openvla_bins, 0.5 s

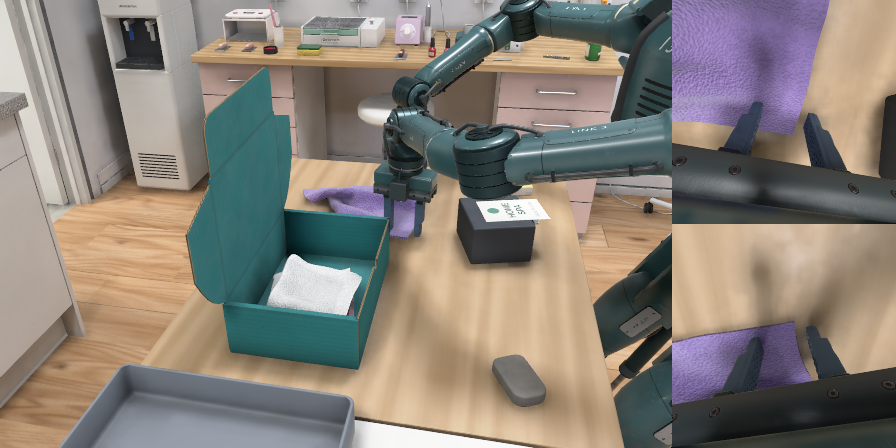R 157 -84 1334, 2 86 50, 100 -2 -1, 48. L 132 5 1180, 2 87 49, 91 19 -37, 47. Base. Camera 1411, -3 -87 -50

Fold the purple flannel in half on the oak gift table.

128 128 128 127 129 127 93 128 128 128 128 128 128 95 128 128 128
